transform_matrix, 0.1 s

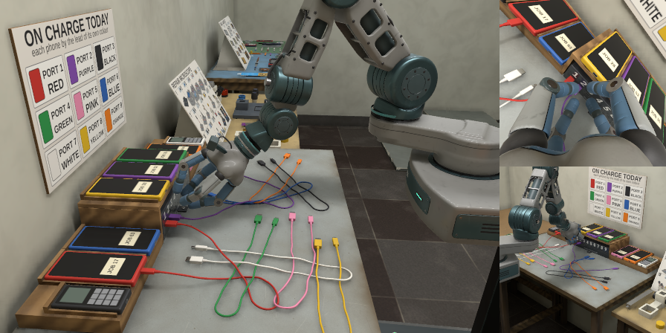R 664 81 84, 74 22 -63, 21 -97 -10, 24, tips 0 -22 158, 23 0 158, 0 21 158, -23 0 158. Base. Camera 433 862 530, 11 -90 -42, -99 -12 0
matrix: 0.637 0.207 0.743 0.664 0.059 -0.974 0.221 0.081 0.769 -0.097 -0.632 0.084; gripper: 0.024; thumb: 0.000 -0.022 0.158; index: 0.023 0.000 0.158; middle: 0.000 0.021 0.158; ring: -0.023 0.000 0.158
base: 0.000 0.000 0.000

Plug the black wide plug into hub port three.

matrix: 0.637 0.207 0.743 0.664 0.058 -0.974 0.221 0.080 0.769 -0.097 -0.632 0.085; index: 0.021 0.000 0.157; middle: 0.000 0.021 0.157; ring: -0.021 0.000 0.157
base: 0.000 0.000 -0.001
